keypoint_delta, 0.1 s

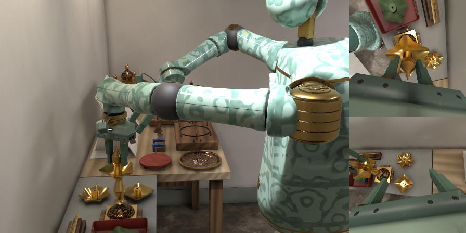R -142 472 1357, -61 77 -19, -30 0 95, 100. L -183 518 1163, -1 100 -1, -88 0 47, 39. Base. Camera 714, -1 31 95, 100 2 0

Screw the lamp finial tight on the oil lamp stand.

R500500500500500500500500500 L500501499494499474508500529 B500500500
